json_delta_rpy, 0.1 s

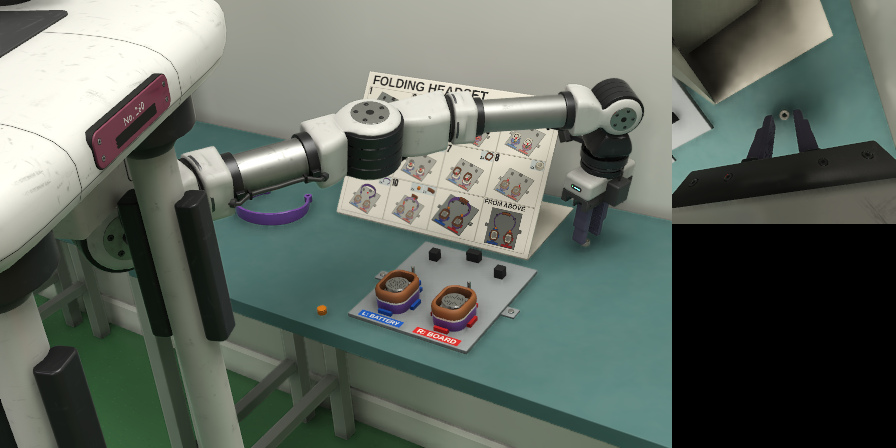R 678 -550 764, 9 15 -98, 83 -56 -1, 27. Base. Camera -642 -601 1546, 82 29 -49, 27 -96 -10

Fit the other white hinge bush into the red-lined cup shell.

{"arm": {"position": {"x": 0.2, "y": -0.1, "z": -3.5}}}
